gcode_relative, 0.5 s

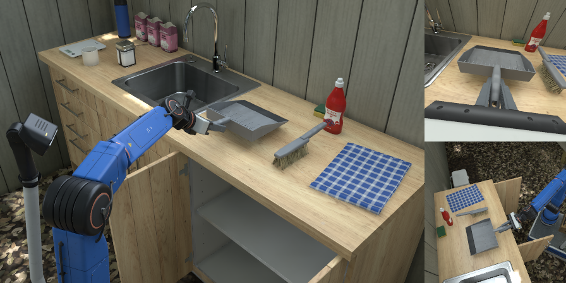R 598 648 987, 60 60 -53, 71 -70 0, 22. Camera 633 -709 1824, -4 83 -55, 100 4 -1

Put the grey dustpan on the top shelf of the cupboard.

G91 G1 X-32.7 Y-65.2 Z8.5 A-0.5 B0.4 C-0.5 S11.5
